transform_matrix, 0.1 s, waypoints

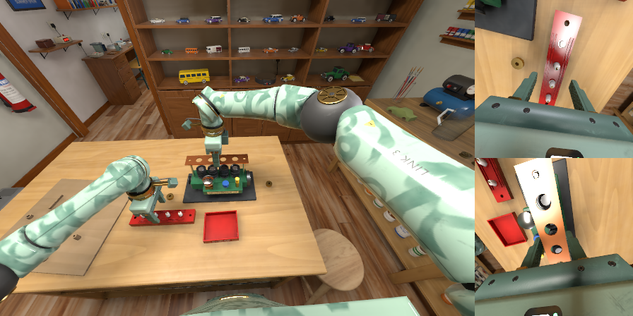R 533 43 175, 0 0 -100, 100 -3 0, 45. L 398 250 72, 1 0 -100, -100 3 -1, 64. Base. Camera 128 -5 591, 69 -5 -72, -7 -100 0
right matrix: 0.028 1.000 -0.004 0.533 1.000 -0.028 0.002 0.043 0.002 -0.004 -1.000 0.175; gripper: 0.045
left matrix: -0.026 -1.000 0.010 0.398 -1.000 0.026 0.001 0.250 -0.001 -0.010 -1.000 0.072; gripper: 0.064
base: 0.000 0.000 0.000

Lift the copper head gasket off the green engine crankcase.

right matrix: 0.031 1.000 -0.002 0.532 1.000 -0.031 0.002 -0.014 0.002 -0.002 -1.000 0.216; gripper: 0.035
left matrix: -0.027 -1.000 -0.002 0.429 -1.000 0.027 0.001 0.195 -0.001 0.002 -1.000 0.130; gripper: 0.057
